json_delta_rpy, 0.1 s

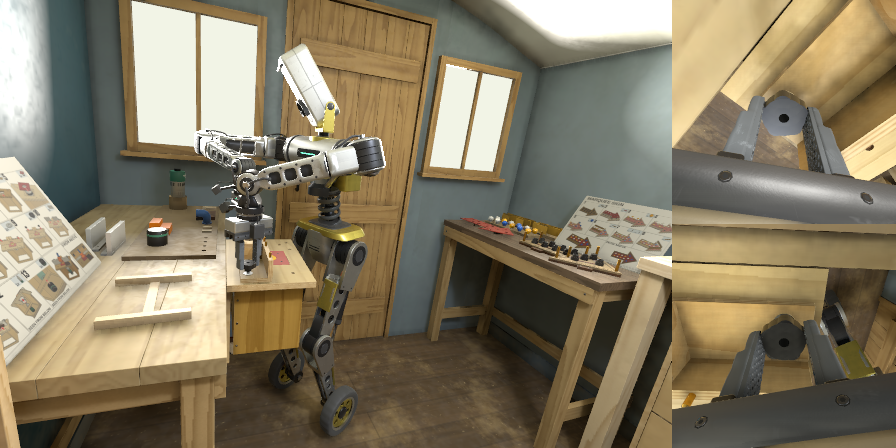R 345 -49 930, 0 0 -100, -24 -97 0, 36. L 486 204 924, 0 0 -100, -100 -1 0, 36. Base. Camera 940 885 1251, -73 -63 -25, -67 74 10

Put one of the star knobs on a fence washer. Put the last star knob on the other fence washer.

{"right": {"position": {"x": 0.0, "y": 0.0, "z": -3.0}, "grip": 0.24}, "left": {"grip": 0.24}}
